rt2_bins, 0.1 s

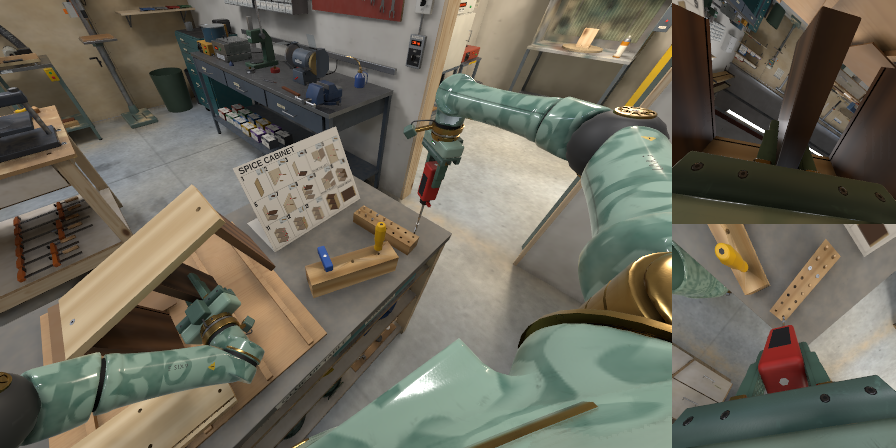R 467 -559 1146, 0 -2 -100, 94 -34 0, 42. L 521 83 1060, 97 24 8, -19 91 -38, 16. Base. Head -30 45. Camera 95 -41 1553, 61 -35 -71, -50 -87 0

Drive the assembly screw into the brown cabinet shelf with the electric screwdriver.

0 128 128 128 128 128 128 252 129 123 117 148 132 128 254 128 128 128 128 128
